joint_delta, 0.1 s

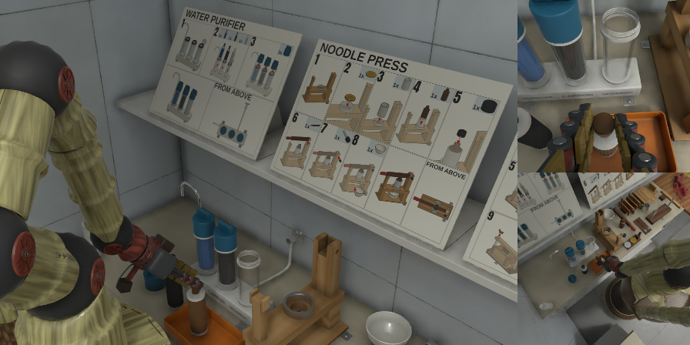R joints -49 -44 90 112 -107 27 145, 353 186 175, 62 6 -78, 9 -100 0, 23. Torso joints 344. Camera -119 -680 992, 54 69 -48, 79 -61 -1

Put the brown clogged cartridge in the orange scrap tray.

R502515502496473503529477 T501
